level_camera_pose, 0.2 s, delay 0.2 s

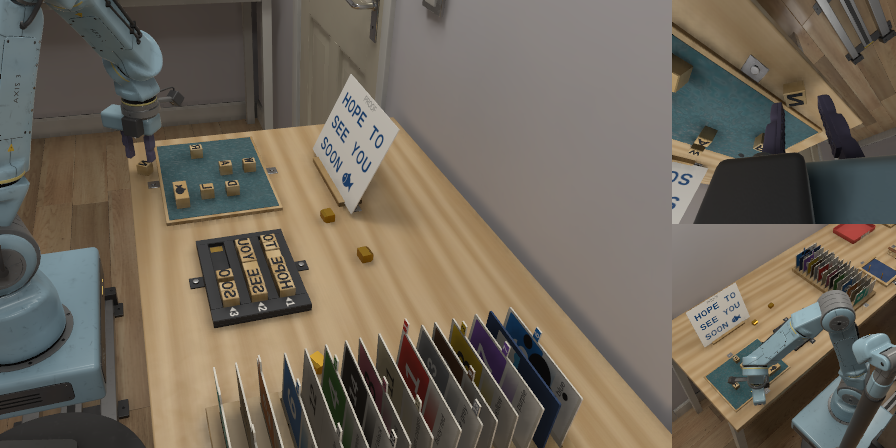R -337 596 1050, 1 100 1, -96 1 30, 34. Camera 632, 3 58 82, 100 -5 0
R416649513501600501404501530034

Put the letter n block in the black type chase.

R416653513500600500404500528034
